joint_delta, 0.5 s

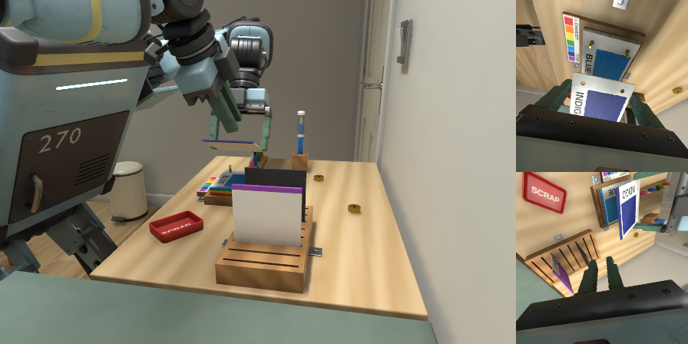R joints 139 32 -90 110 -77 64 -109, 477 -8 207, 16 47 -87, -19 88 44, 17. L joints 148 58 -114 132 105 -55 -9, 404 155 117, 9 -42 -90, 98 21 0, 103. Torso joints 358. Base. Camera 755 -526 320, -39 86 -33, 91 40 -2

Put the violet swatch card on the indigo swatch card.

R517460432396448623395500 L501370466468463387590490
